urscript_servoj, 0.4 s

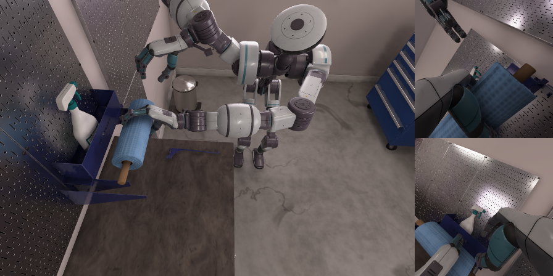R joints 46 131 13 113 71 -96 88, 550 -585 483, 21 -45 -87, 29 -82 49, 44, tips 21 26 153, 29 90 154, 5 91 154. L joints 131 -20 -89 63 -40 -12 127, 655 -668 309, 32 -84 -43, 1 46 -89, 97, tips 21 6 152, 29 -115 157, 6 -107 156. Torso joints 351. Camera 1223 -352 1033, -59 -3 -81, -6 100 1
servoj([0.8015, 2.2898, 0.2319, 1.9726, 1.2440, -1.6786, 1.5436]) # right
rq_move(160) # right
set_thumb([0.021, 0.026, 0.153]) # right
set_index([0.029, 0.090, 0.154]) # right
set_middle([0.005, 0.091, 0.154]) # right
servoj([2.2838, -0.3527, -1.5495, 1.1007, -0.6912, -0.2154, 2.2194]) # left
rq_move(47) # left
set_thumb([0.021, 0.006, 0.152]) # left
set_index([0.029, -0.115, 0.157]) # left
set_middle([0.006, -0.107, 0.156]) # left
set_torso([0.351])

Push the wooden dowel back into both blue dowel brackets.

servoj([0.8056, 2.2896, 0.2322, 1.9708, 1.2445, -1.6789, 1.5407]) # right
rq_move(159) # right
set_index([0.029, 0.091, 0.154]) # right
set_middle([0.005, 0.090, 0.154]) # right
servoj([2.2624, -0.3827, -1.5228, 1.0715, -0.7099, -0.1802, 2.1984]) # left
rq_move(80) # left
set_thumb([0.020, -0.014, 0.154]) # left
set_index([0.029, -0.108, 0.159]) # left
set_middle([0.006, -0.103, 0.155]) # left
set_torso([0.350])
